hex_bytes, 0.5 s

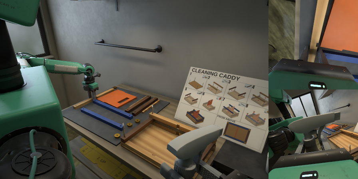R 69 272 258, -58 1 81, 80 17 57, 51. L -313 562 1139, 0 100 0, 76 0 -65, 36. Base. Camera 585, -2 41 91, 100 5 0

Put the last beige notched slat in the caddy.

80080080080080080094C7FF7F57D0800800800FFC800800800
